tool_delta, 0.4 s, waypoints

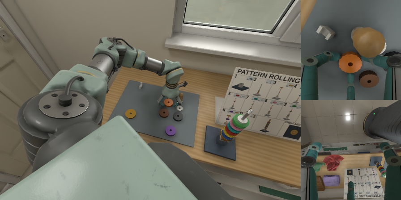R 535 229 -132, 0 100 0, -67 0 74, 142, tips 0 -82 147, 71 41 147, -71 41 147. L 104 676 496, 1 100 0, 82 -1 -57, 56, tips 0 36 140, 31 -18 140, -31 -18 140. Base. Head 48 52. Camera 694, 0 79 61, 100 0 0

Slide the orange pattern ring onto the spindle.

R500500500500500500500 L500500505500500500487t500495499i492505495m509505495 B500500500
